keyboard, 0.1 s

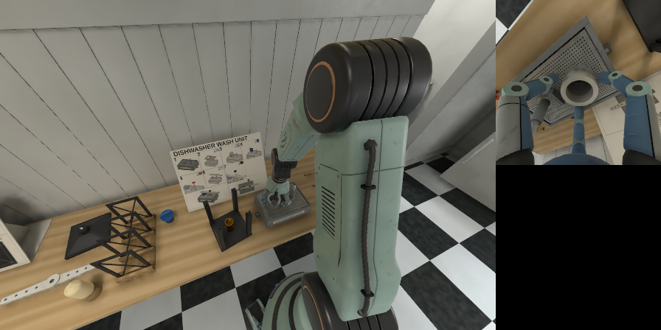R 118 625 409, 0 100 3, -70 -2 71, 69, tips 0 -42 147, 37 20 146, -36 22 147. Base. Camera 724, 0 71 70, 100 0 0

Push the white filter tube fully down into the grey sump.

> r7 s1
